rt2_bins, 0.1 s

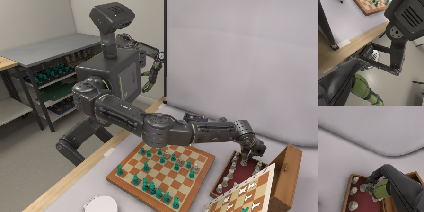R 660 -57 808, 1 0 -100, 61 79 1, 5, tips 14 36 125, 24 57 126, 6 57 126, -10 40 63, -21 40 57. L -15 347 855, -85 -20 -48, -49 63 60, 96, tips 15 12 123, 21 -106 124, 4 -106 125, -13 -107 122, -28 -104 102. Base. Camera 527 -740 1453, -30 78 -55, 94 35 -1

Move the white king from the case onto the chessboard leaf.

0 128 128 136 128 128 128 255 128 128 128 128 128 128 128 128 128 128 128 128 128 128 128 128 128 128 128 128 128 0 128 128 128 128 128 128 128 128 128 128 128 128 128 128 128 128 128 128
